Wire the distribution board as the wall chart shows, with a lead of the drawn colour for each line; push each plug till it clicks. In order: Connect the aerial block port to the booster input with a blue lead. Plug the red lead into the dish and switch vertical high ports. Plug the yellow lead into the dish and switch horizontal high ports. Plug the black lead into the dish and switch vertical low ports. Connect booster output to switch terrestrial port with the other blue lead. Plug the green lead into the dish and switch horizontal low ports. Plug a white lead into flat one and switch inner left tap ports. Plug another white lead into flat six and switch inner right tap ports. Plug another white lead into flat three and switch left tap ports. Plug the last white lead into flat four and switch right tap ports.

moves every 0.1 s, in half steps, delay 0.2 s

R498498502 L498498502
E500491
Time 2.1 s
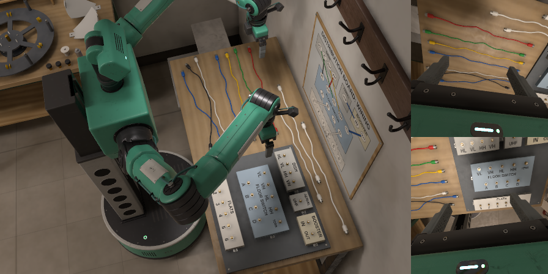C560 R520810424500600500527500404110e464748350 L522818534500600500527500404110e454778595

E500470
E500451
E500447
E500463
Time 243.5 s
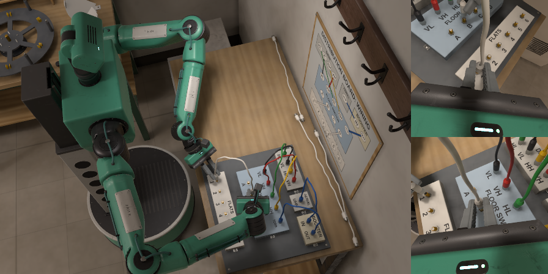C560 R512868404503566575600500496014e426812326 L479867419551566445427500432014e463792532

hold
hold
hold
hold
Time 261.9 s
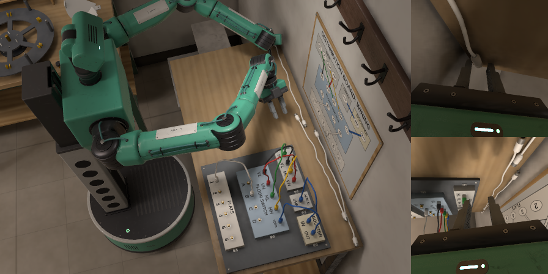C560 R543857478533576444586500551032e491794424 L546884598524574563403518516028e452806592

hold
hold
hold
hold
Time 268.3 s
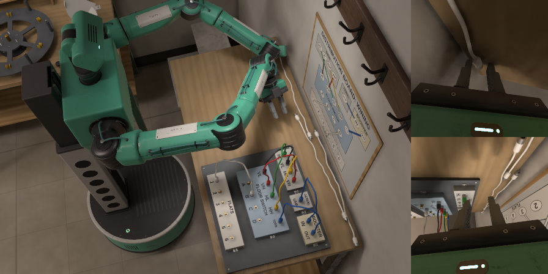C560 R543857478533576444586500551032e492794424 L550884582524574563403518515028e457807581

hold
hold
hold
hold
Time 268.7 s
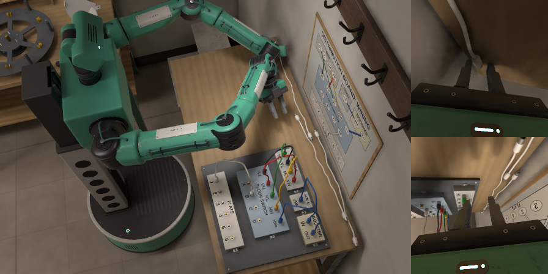C560 R543857478533576444586500551032e491794424 L550884582524574563403518516028e457807581

hold
hold
hold
hold
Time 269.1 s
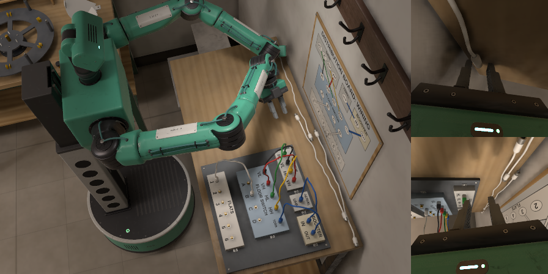C560 R543857478533576444586500551032e491794424 L550884582524574563403518516028e457807581

hold
hold
hold
hold
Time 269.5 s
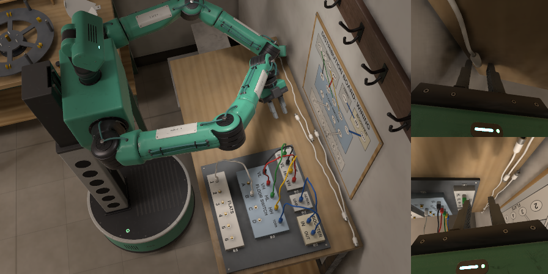C560 R543857478533576444586500551032e491794424 L550884582524574563403518516028e457807581

hold
hold
hold
hold
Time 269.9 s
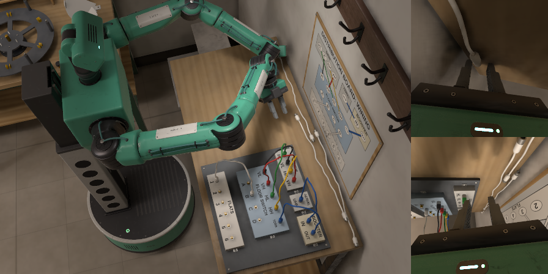C560 R543857478533576444586500551032e491794424 L550884582524574563403518516028e457807581

hold
hold
hold
hold
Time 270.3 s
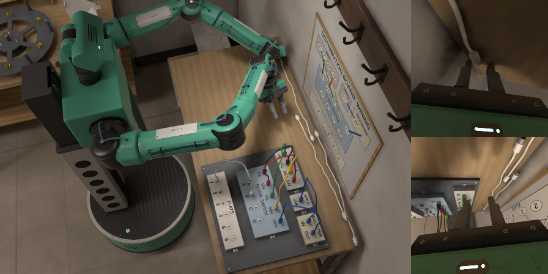C560 R543857478533576444586500551032e491794424 L550884582524574563403518516028e457807581

hold
hold
hold
hold
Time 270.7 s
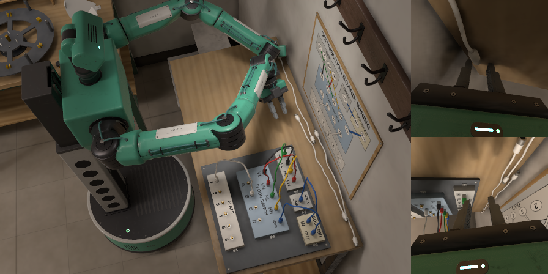C560 R543857478533576444586500551032e491794424 L550884582524574563403518516028e457807581

hold
hold
hold
hold
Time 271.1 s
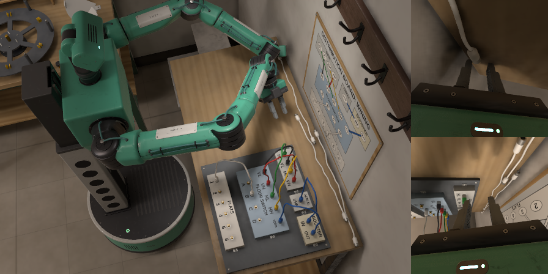C560 R543857478533576444586500551032e491794424 L550884582524574563403518516028e457807581

hold
hold
hold
hold
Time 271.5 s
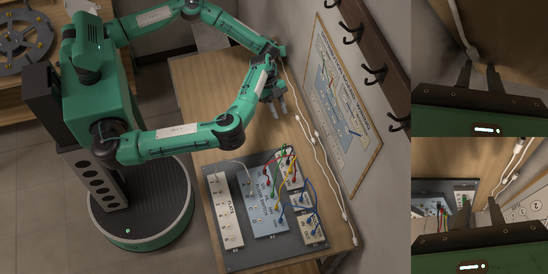C560 R543857478533576444586500551032e491794424 L550884582524574563403518516028e457807581

hold
hold
hold
hold
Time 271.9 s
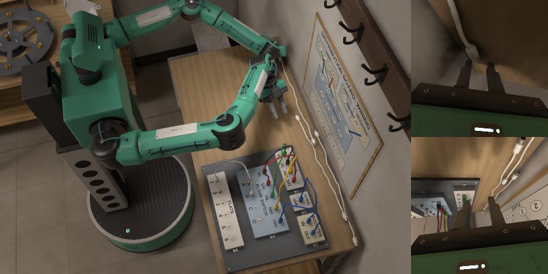C560 R543857478533576444586500551032e491794424 L550884582524574563403518516028e457807581

hold
hold
hold
hold
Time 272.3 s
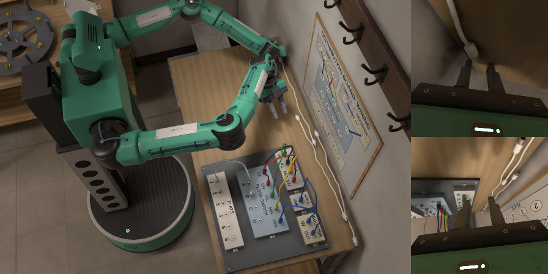C560 R543857478533576444586500551032e491794424 L550884582524574563403518516028e457807581

hold
L502496474
L508492449
L513492433
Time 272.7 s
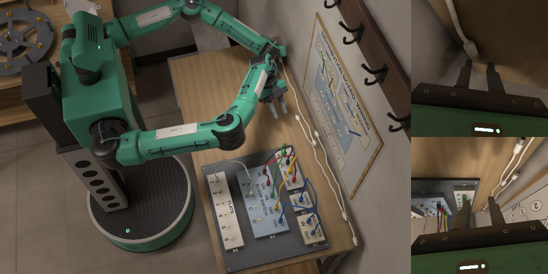C560 R543857478533576444586500551032e491794424 L550884582524574563403518516028e457807581

L511496431e520512440
L507502446
L503506468
L500506488
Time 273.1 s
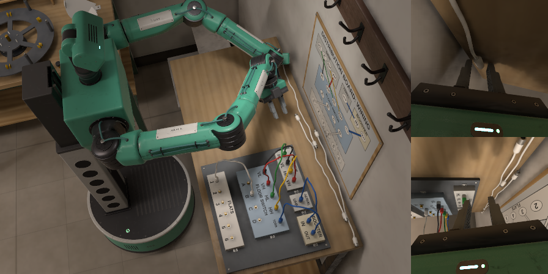C560 R543857478533576444586500550032e491793424 L552883568524574563403518516028e461808572

L499502494
hold
hold
hold
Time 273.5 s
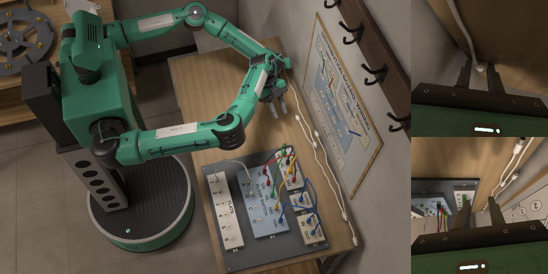C560 R543857478533576444586500551032e492793424 L553884565524574563403518516028e462809568

hold
hold
hold
hold
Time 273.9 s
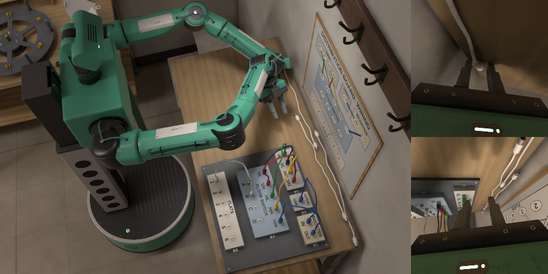C560 R543857478533576444586500551032e492793424 L553884565524574563403518516028e462809568

hold
hold
hold
hold
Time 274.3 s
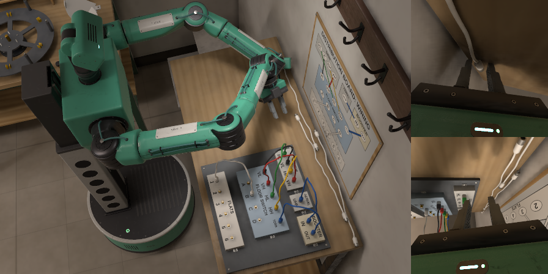C560 R543857478533576444586500551032e492793424 L553884565524574563403518516028e462809568

L499502496498500498472
hold
hold
hold
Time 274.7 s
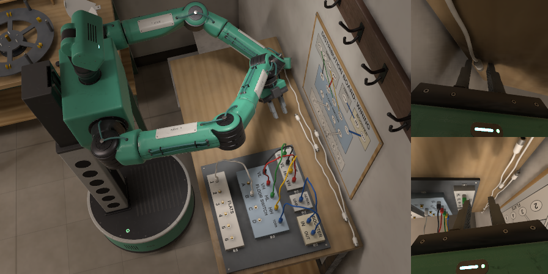C560 R543857478533576444586500551032e492793424 L553884564524574563403518516020e462810568

R500500502 L496496501
R503502509500496500500 L493484505
R506504515500494500500 L491474515
R505502517500494500500 L487476532500498502500
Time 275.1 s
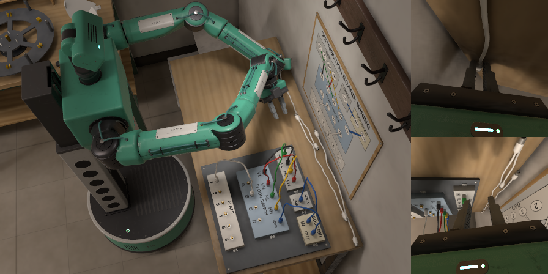C560 R543857478533576444586500550032e492794424 L553884564524574563403519516013e462809568

R505502519500494500500 L484484550500494502500
R507504517500494500500 L483492566500492502500
R509506518500494498500 L482498574500492502500e487496532
R509506520500492498500 L481500576500490502500
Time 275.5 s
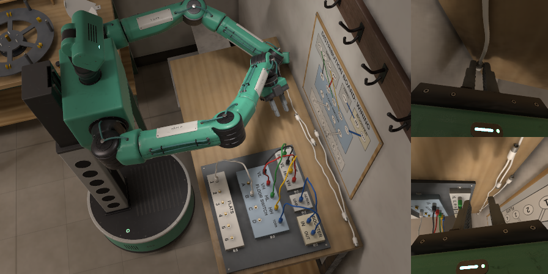C560 R545858482535576445584500554032e492795428 L551880571522574563403518514013e460806574

R509506522500492500500e498506526 L479496576500488502500
R511504522500492500500 L477494577500486502500
R509506522500492500500 L476496575500486502500
R509508520502492500500 L474496573500484502500
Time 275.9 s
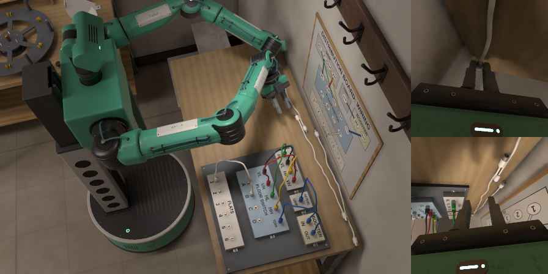C560 R548860486539576447581500559032e491796431 L547880588516575564402516506013e456805583

R511506520502492500500 L469494566500484502500
R511504520500492500500 L456492547500484502500
R509504522500492498500 L443490527499482504500e484488526
R509504520500492498500 L432488505499480504500
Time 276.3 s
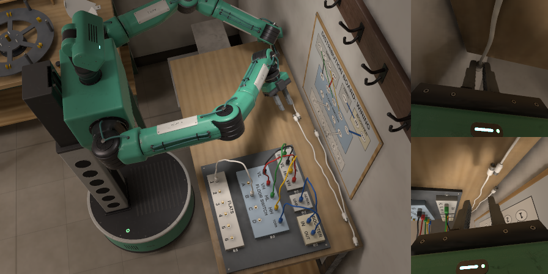C560 R551862491541576450577500564032e491797436 L542879604507576565401515494013e452805591

R511506520500492500500 L425486488499478504500
R511508520500492500500 L421490475497478504500
R509508520500492500500 L422492469497478504500e482488521
R509506520500492500500 L422494467499476504500e488490514
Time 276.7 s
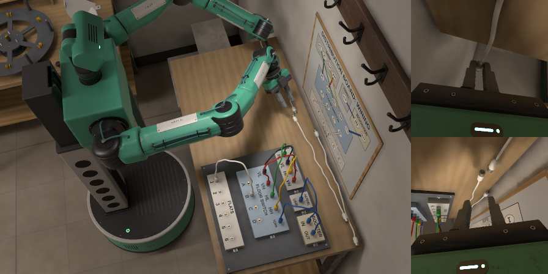C560 R553863497545576452573500568032e490799440 L527878606496576565403512480013e447801599

R509506518500492500500 L423494463499474506500e490496511
R509508518502492498500 L424494457499474506500e492500509
R509510518502492498500 L424496455499474506500e492502509
R508510513500494500500 L424498455497472506500e492502509
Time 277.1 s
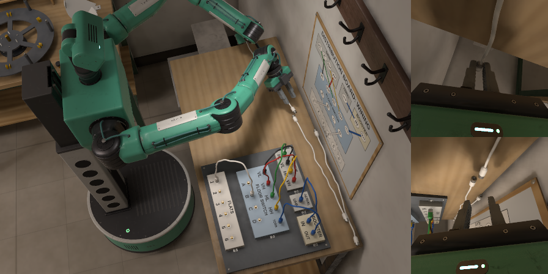C560 R556865501547576455569501572032e490801444 L510877600483577562408510463013e443798604

R504514511500494500500 L426498455497470506500
R504514511500494500500 L430498456497470506500
R504514511500496500500 L434500455499468506500e497508504
R505512509500496498500 L440498458499468506500e503490494
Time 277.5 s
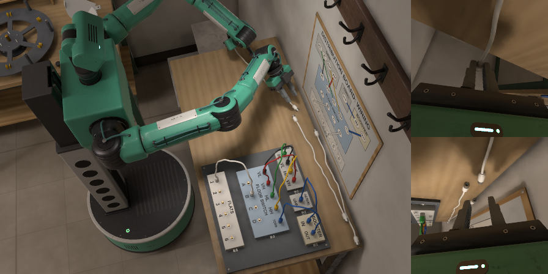C560 R558868505550576458565500576032e489804447 L494876590468577555417506444013e440798607

R501512504 L446498461497470506500e503488494
R500512500 L451498464497476504500
R500512500 L457498469499484504500
R500512502500498500500 L462498473500492502500
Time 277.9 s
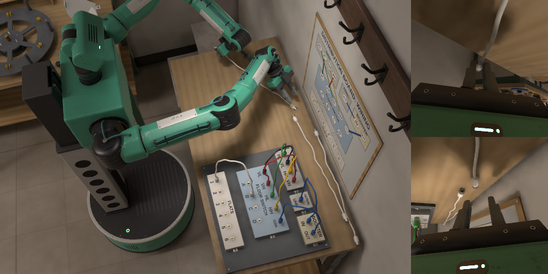C560 R559872508551575459563500578032e488806450 L481876582453576545432502427013e439796608

R498510500 L469498477
R498504498
hold
L498498498
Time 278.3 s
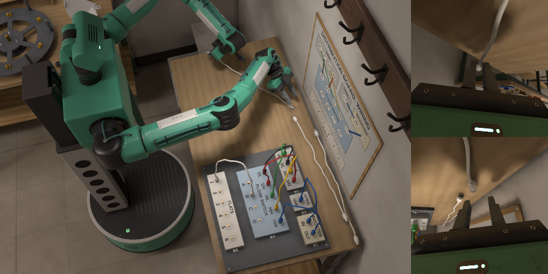C560 R559875508552575459562500578032e488808451 L473876576449575541438500422013e437797610

hold
R496498497
hold
hold
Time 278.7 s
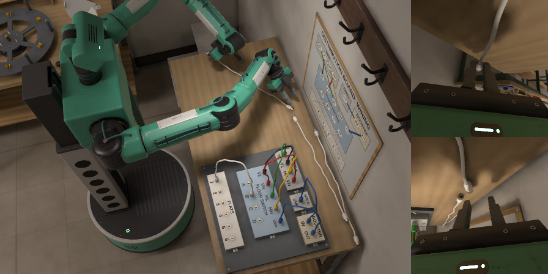C560 R560875508552575459562500578032e488809451 L472876576449575541438500422013e437797610

hold
hold
hold
hold
